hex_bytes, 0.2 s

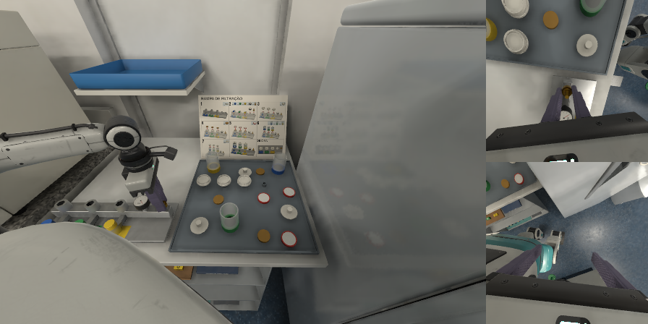R 255 195 -135, 0 100 0, 85 0 -52, 128. L -262 438 313, 0 100 0, 26 0 -96, 24. Base. Head 31 40. Camera 1374, 0 64 77, 100 0 0

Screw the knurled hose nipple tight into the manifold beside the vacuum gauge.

8008008008008008000008008008007FF7FDCFDFFF800800800800800
